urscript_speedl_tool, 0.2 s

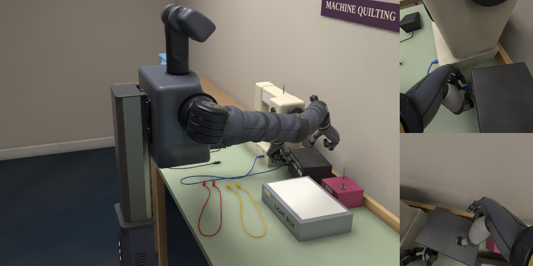R 488 739 1744, -24 89 38, 97 21 13, 48, tips 15 4 124, 15 89 125, 6 44 74, -10 40 66, -21 39 60. L 370 848 1813, 49 86 -15, 32 -34 -88, 12, tips 17 -28 106, 18 -65 108, 7 -43 73, -10 -41 63, -21 -39 57. Base. Camera 894, 0 36 93, 100 1 0

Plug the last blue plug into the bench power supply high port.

speedl(in_tool([-0.116, -0.040, -0.084, 0.28, -0.50, -1.03]), a=5) # right
rq_move(127) # right
set_thumb([0.000, 0.000, 0.000]) # right
set_index([0.000, 0.000, 0.000]) # right
set_middle([0.000, 0.000, 0.000]) # right
set_ring([0.000, 0.000, 0.000]) # right
set_little([0.000, 0.000, 0.000]) # right
speedl(in_tool([-0.010, 0.047, -0.059, 0.13, 0.06, 0.13]), a=5) # left
rq_move(214) # left
set_thumb([0.001, 0.021, 0.001]) # left
set_index([-0.001, -0.023, 0.001]) # left
set_middle([0.000, 0.000, 0.000]) # left
set_ring([0.000, 0.000, 0.010]) # left
set_little([0.000, 0.000, 0.000]) # left
set_base([0.000, 0.000, 0.00])
